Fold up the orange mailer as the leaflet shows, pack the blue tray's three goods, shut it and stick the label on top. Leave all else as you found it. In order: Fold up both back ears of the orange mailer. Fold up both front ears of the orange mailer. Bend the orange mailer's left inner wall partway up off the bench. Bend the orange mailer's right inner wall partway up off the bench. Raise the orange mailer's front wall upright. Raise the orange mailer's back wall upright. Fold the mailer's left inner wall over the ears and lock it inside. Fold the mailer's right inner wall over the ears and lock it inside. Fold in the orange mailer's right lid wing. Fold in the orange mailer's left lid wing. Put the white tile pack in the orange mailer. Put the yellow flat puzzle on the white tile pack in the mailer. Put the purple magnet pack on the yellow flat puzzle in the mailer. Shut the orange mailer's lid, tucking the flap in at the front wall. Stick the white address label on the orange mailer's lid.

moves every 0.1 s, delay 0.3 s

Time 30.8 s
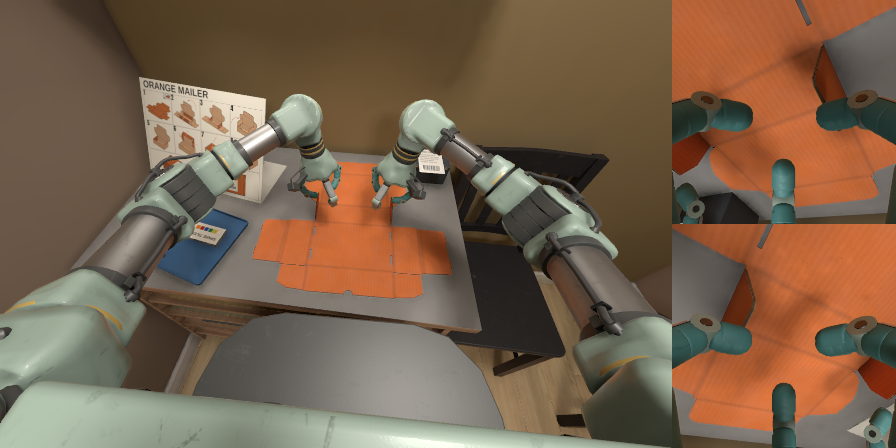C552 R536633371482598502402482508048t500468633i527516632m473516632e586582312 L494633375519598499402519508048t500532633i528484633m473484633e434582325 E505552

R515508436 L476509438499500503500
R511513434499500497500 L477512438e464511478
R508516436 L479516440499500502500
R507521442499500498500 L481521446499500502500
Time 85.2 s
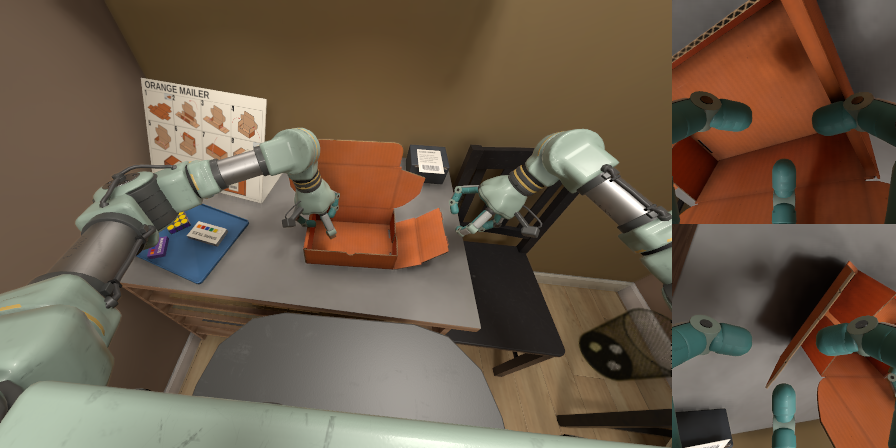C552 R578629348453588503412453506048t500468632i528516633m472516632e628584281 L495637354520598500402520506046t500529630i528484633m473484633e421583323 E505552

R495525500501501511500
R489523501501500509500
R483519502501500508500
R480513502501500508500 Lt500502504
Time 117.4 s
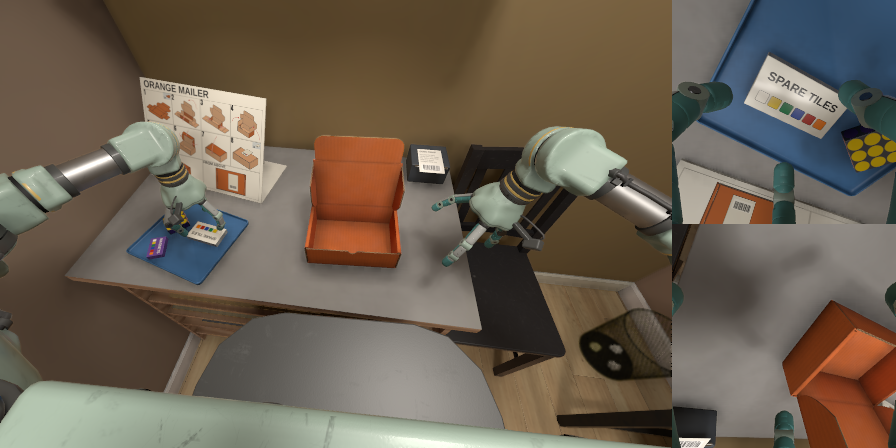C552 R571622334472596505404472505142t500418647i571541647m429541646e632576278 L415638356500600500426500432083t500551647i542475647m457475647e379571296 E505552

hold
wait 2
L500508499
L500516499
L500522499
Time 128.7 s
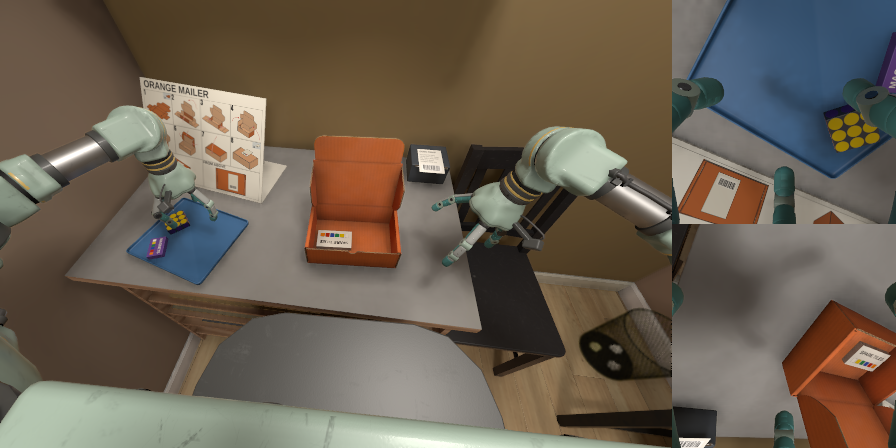C552 R571622334472596505404472505142t500418647i571541647m429541646e632576278 L406632361501600499428500431092t500554646i547473646m453474646e379569296 E505552

L473506510501506501500
L480506507500506501500
L487507504500506500500
L493513502
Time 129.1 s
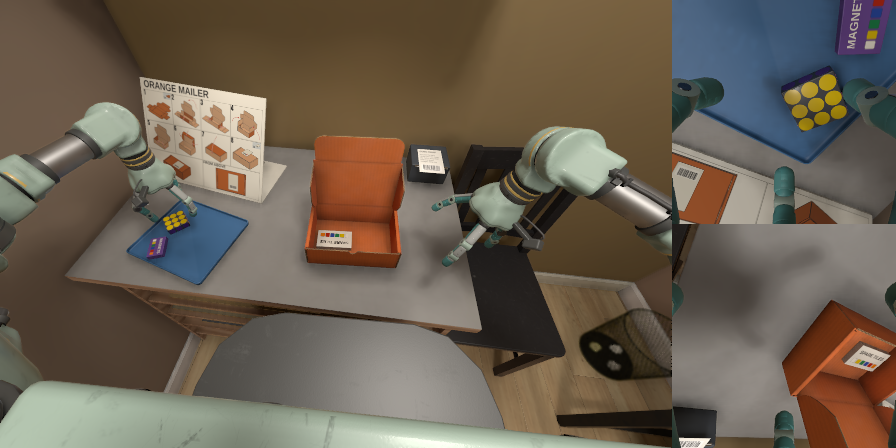C552 R571621334472596505404472505142t500418647i571541647m429541646e632576278 L394634366501600500424500435092t500554646i547473646m453474646e380570296 E505552

L498518500
L500516499
hold
hold
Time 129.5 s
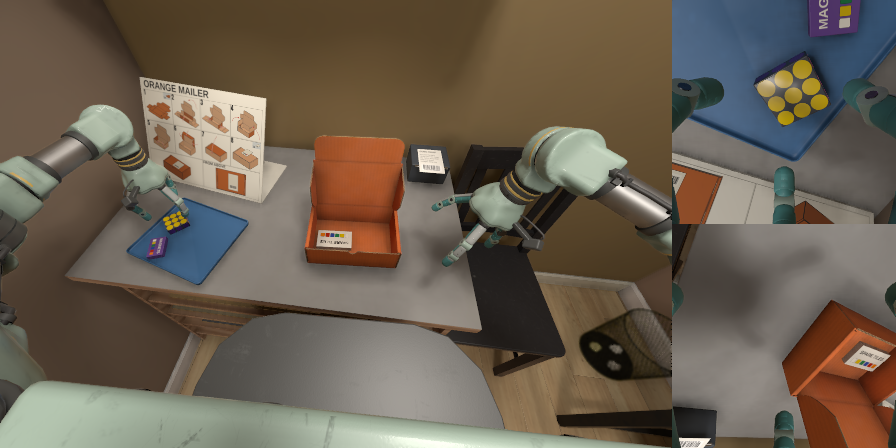C552 R571621334472596505404472505142t500418647i571541647m429541646e632576278 L388637368501600499420500440092t500554646i547473646m453474646e381571298 E505552

hold
hold
hold
hold
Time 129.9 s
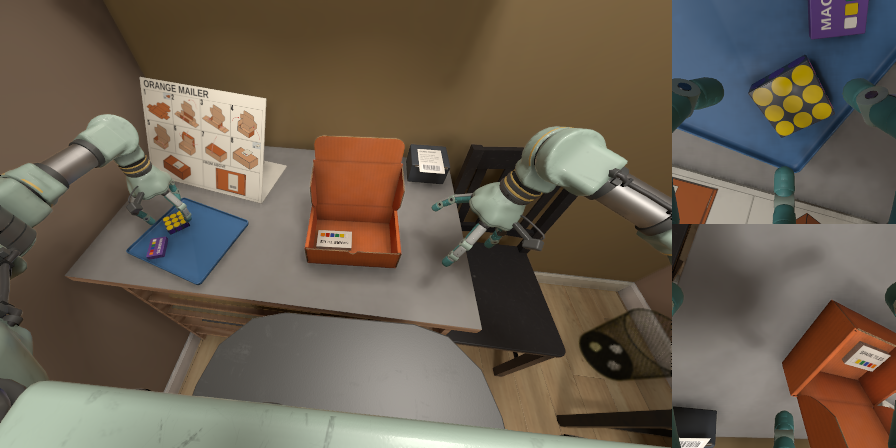C552 R571621334472596505404472505142t500418647i571541647m429541646e632576278 L388641368501600500419500441092t500554646i547473646m453474646e382573298 E505552

L501498498
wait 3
L499507499
L498516499
L498522499
L500521499
L501518499
L501514499
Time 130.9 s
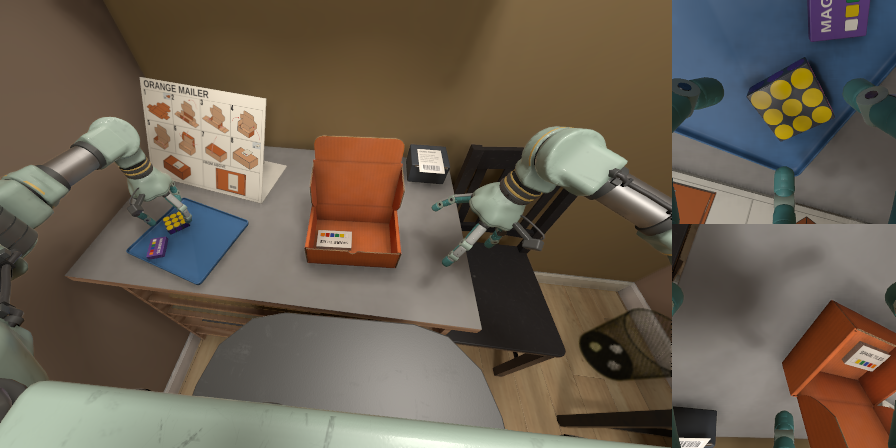C552 R571621334472596505404472505142t500418647i571541647m429541646e632576278 L387644368500600500420500441092t500554646i547473646m453474646e382574298 E505552

hold
L500503498
hold
Lm500499500
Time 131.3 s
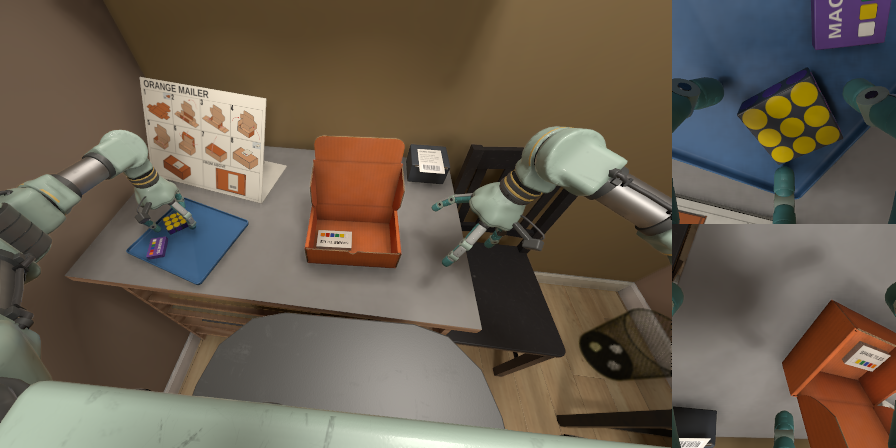C552 R571621334472596505404472505142t500418647i571541647m429541646e632576278 L387651368501600500419500441092t500554646i547473646m453474646e384578298 E505552

hold
hold
Lt500492500i492505500m508504500
Lt500488500i489506500m511506500
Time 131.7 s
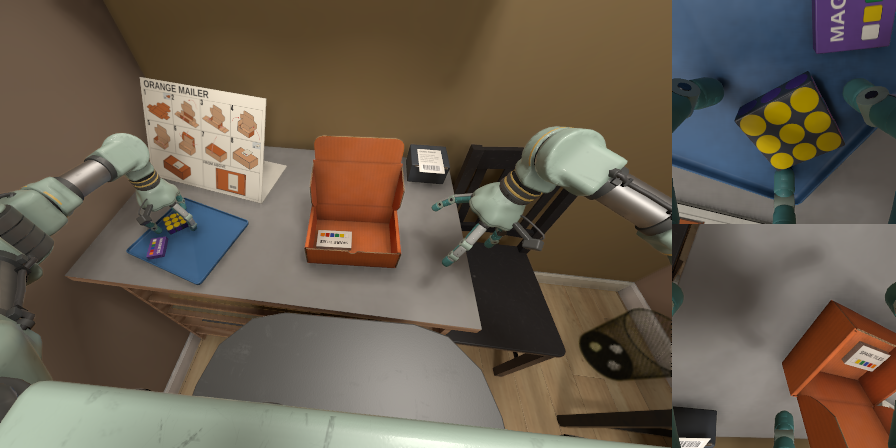C552 R571621334472596505404472505142t500418647i571541647m429541646e632576278 L387652368500600500419500441092t500554646i547473646m453473646e384578298 E505552

Lt500488500i489506500
Lt500489500i490506500m510506500
Lt500498500i497502500m503502500
Lt500494499i491505499m509505499
Lt500489497i486508496m515509496
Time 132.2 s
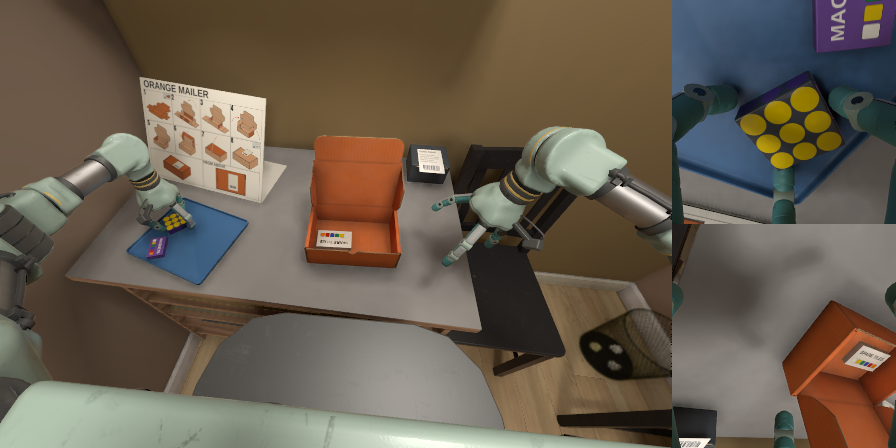C552 R571622334472596505404472505142t500418647i571541647m429541646e632576278 L387652368500600500419500441071t500542646i537478646m462478646e384578298 E505552

Lt500487497i483510495m518510495
hold
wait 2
Li484508495
hold
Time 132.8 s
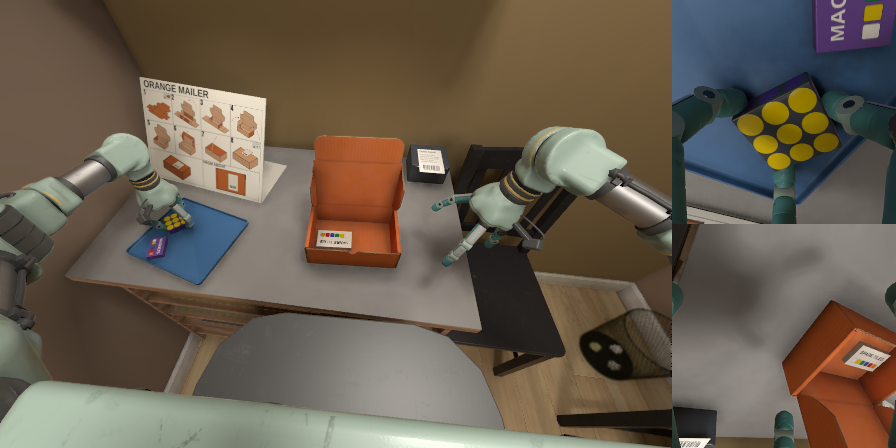C552 R571621334472596505404472505142t500418647i571541647m429541646e632576278 L387652368500600500419500441061t500538646i533482646m465480646e384578298 E505552

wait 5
L501495499
L501489499
L500480499
L500472499
L500472499
Li484507496
hold
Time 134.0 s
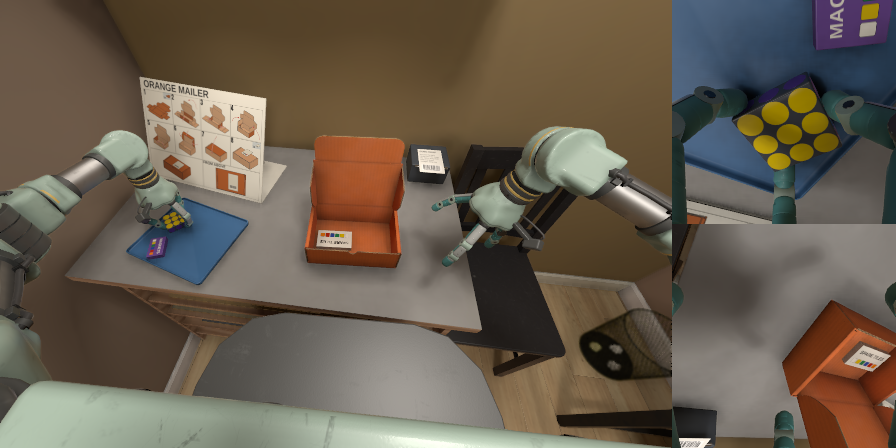C552 R571622334472596505404472505142t500418647i571541647m429541646e632576278 L387649368500600500419500441061t500538646i533482646m465480646e383577298 E505552

hold
L501498499
hold
L504496497500501501500
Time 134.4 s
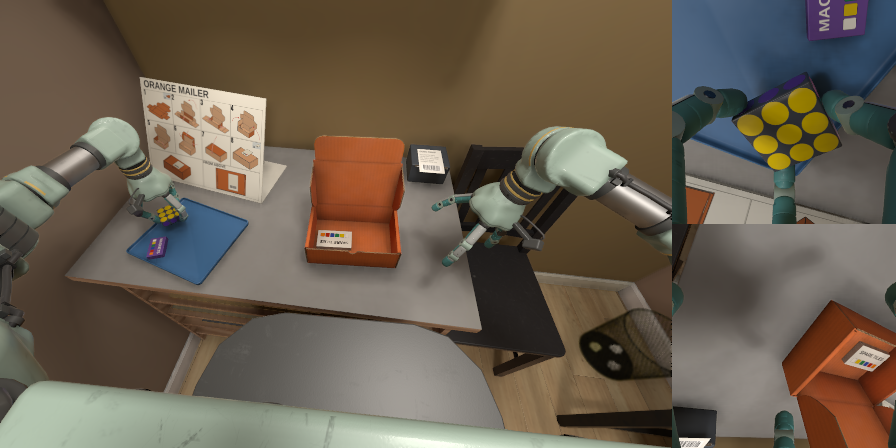C552 R571621334472596505404472505142t500418647i571541647m429541646e632576278 L387643368500600500419500441061t500537646i533482646m465480646e382574298 E505552

L521492489500505501500
L542486479501510500500
L557483472500514500500
L563482470500515500500
L564483471500515500500
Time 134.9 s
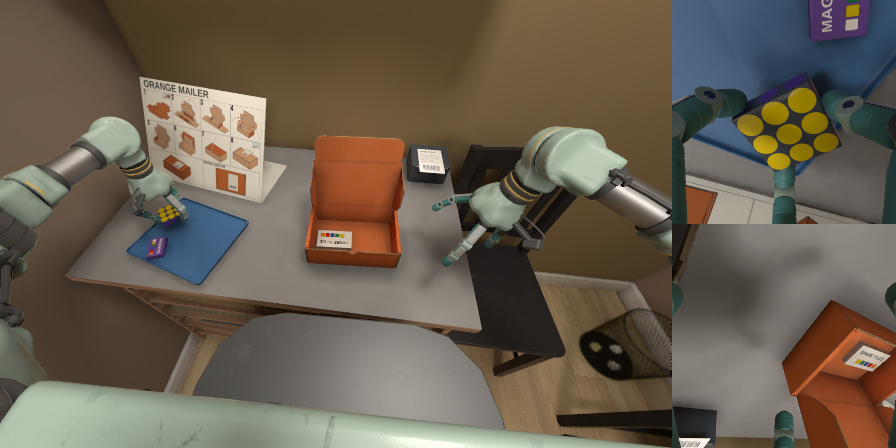C552 R571621334472596505404472505142t500418647i571541647m429541646e633576278 L391642367500600500418500443061t500537646i533481646m465480646e380573296 E505552

L564484473500515500500
L564486473499516499500
L563487474499516499500
L563488475499516499500
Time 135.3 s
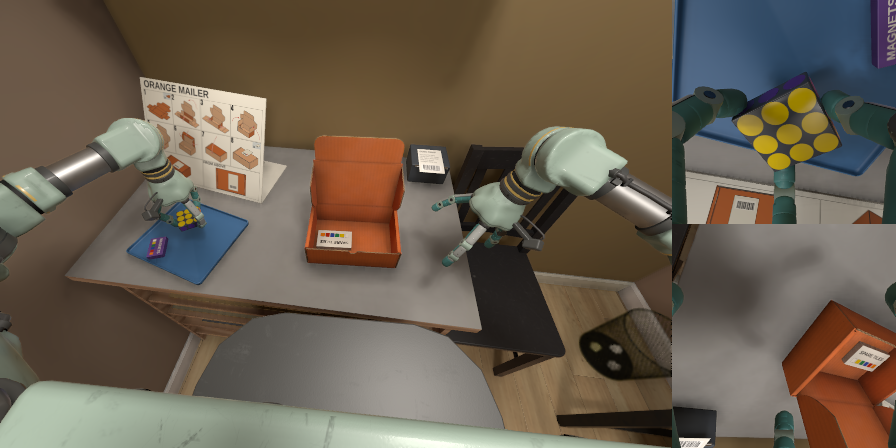C552 R571621334472596505404472505142t500418647i571541647m429541646e632576278 L408637359499600501410500456061t500537646i533481646m465480646e379572295 E505552

L562489475500515500500
L562490476500515500500
L561491476500515500500i484506495m517508496
L561492477500515500500
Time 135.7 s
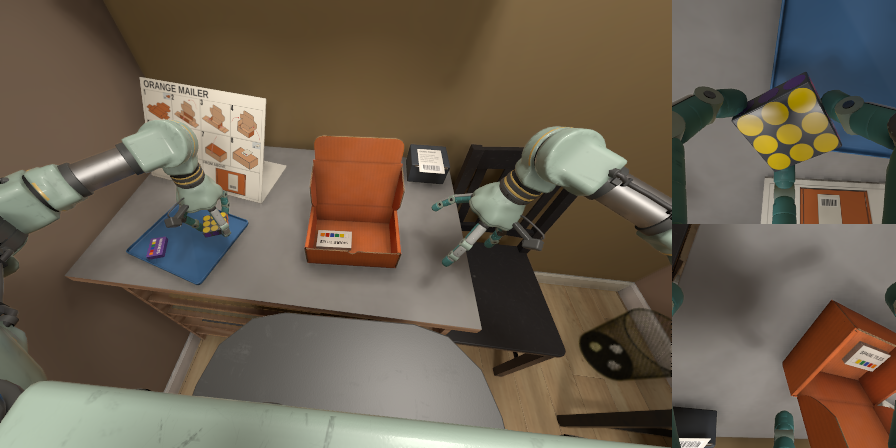C552 R571622334472596505404472505142t500418647i571541647m429541646e632576278 L430633350500600500404500473061t500537646i533481646m465480646e382571298 E505552

L560494478500515500500
L560496478500514500500
L560497480499513499500
L561498484499509499500
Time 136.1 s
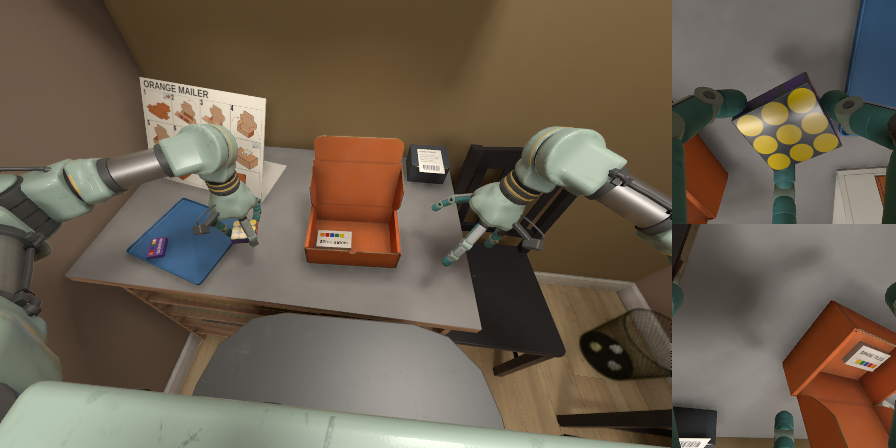C552 R570622334472596505404472505142t500418647i571541647m429541646e632576278 L450630343500600500400500490061t500537646i533481646m465480646e390571307 E505552

L562498490e554504528
L563498500e559503527
L562498508e562503524
L558499519e558504519
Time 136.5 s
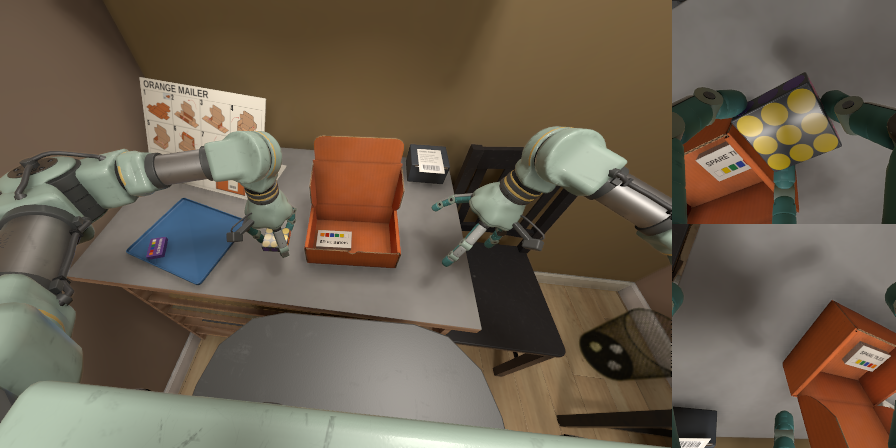C552 R570622334472596505404472505142t500418647i571541647m429541646e632576278 L471629336500600500400500505061t500537646i533481646m465480646e403571317 E505552

L552499526m518507495
L543500533
L534503535
L522511528
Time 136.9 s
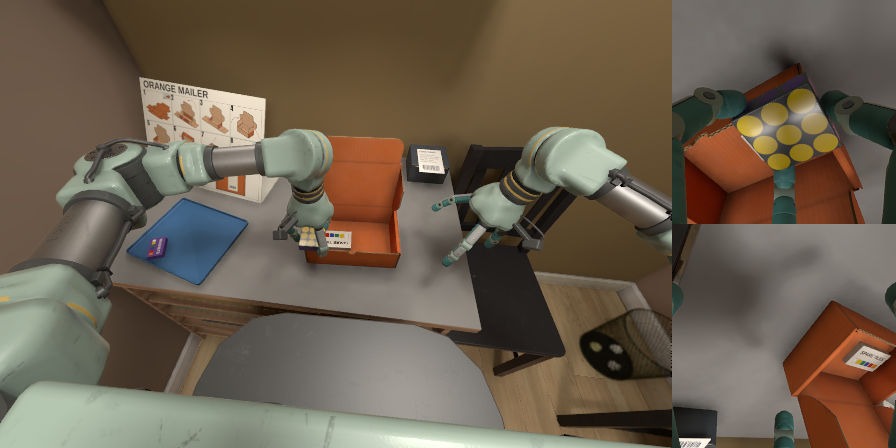C552 R570622334472596505404472505142t500418647i571541647m429541646e632576278 L494629340500600499400500507061t500537646i533481646m465480646e427572326 E505552

L512520519
L504531509
L500538504
L499536501
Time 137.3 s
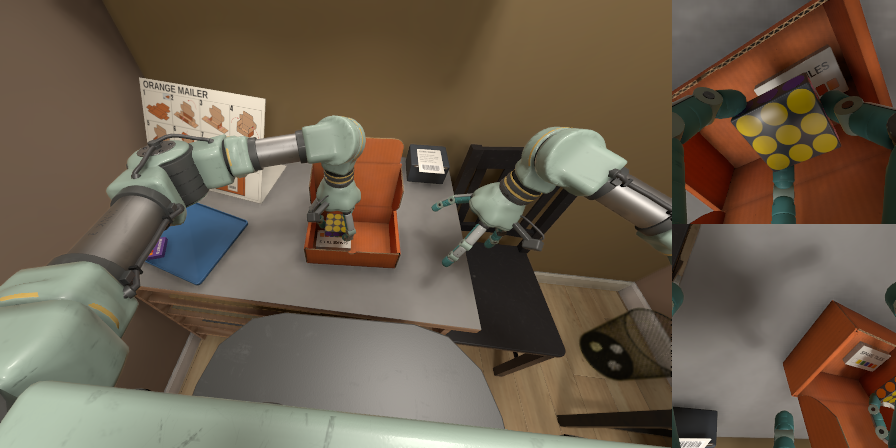C552 R570622334472596505404472505142t500418647i571541647m429541646e632576278 L504631350500600499400500507061t500537646i533481646m465480646e437573328 E505552

L499529499
L500519499
L499513498
L499506499501500500500
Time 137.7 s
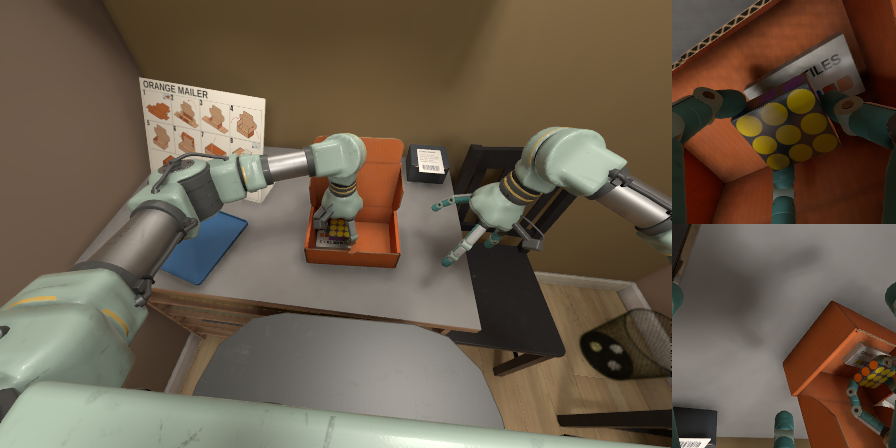C552 R570622334472596505404472505142t500418647i571541647m429541646e632576278 L506644353500600499400500507061t500537646i533481646m465480646e441583326 E505552

hold
hold
hold
hold
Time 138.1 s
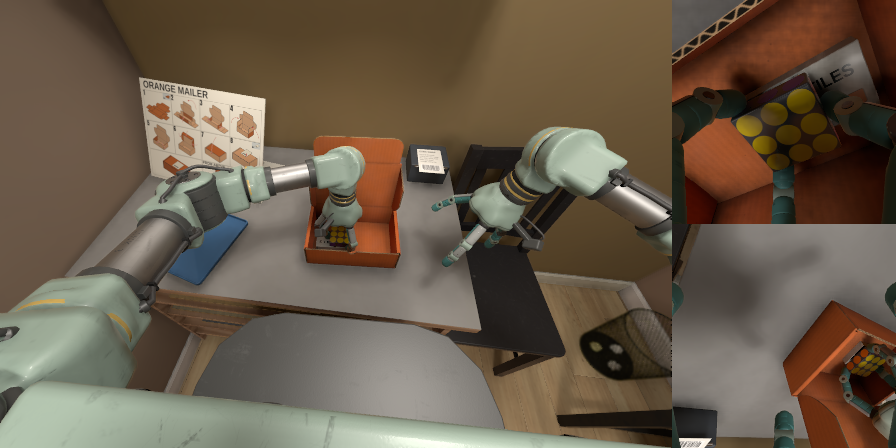C552 R570622334472596505404472505142t500418647i571541647m429541646e632576278 L506648352500600500400500507061t500537646i533481646m465480646e441586325 E505552

hold
L498499499
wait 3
Lt500493498i487505497m514506497
Lt500497499i496502499m505502499
Lt500501500i501500500m499500500
Lt500502500i502499500m498499500
